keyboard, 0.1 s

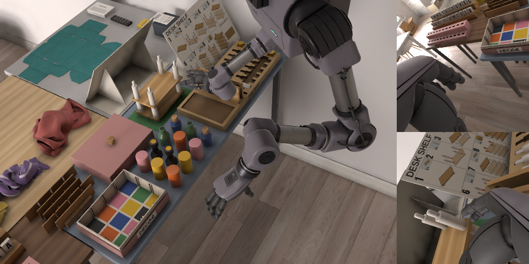R -171 1209 1383, -97 14 19, 23 36 90, 96, tips 15 -12 123, 26 106 124, 5 106 125, -11 40 66, -27 37 59. L -7 1055 671, 8 100 -4, 97 -7 23, 96, tips 15 12 123, 26 -105 124, 5 -106 125, -16 -106 122, -40 -102 103. Base. Camera 1377, -7 75 66, 100 9 0

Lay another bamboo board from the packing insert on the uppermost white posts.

R> d1 s1 q1 thumb 0 2 1 index 0 -3 0 middle 0 -3 1
